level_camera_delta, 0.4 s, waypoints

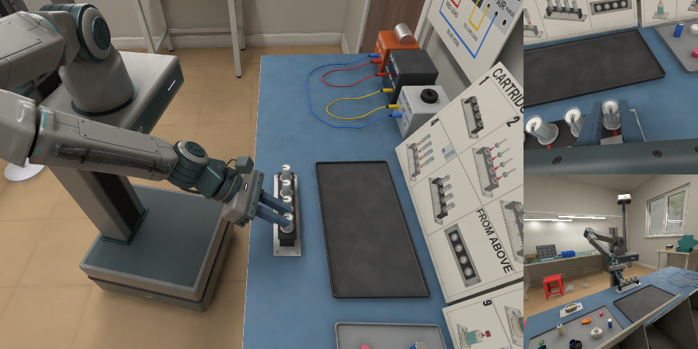R 23 563 372, 81 57 -15, -18 -1 -98, 20. Base. Camera 652, -3 76 65, 100 4 0

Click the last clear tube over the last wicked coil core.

R500497499501500502480 B500500500
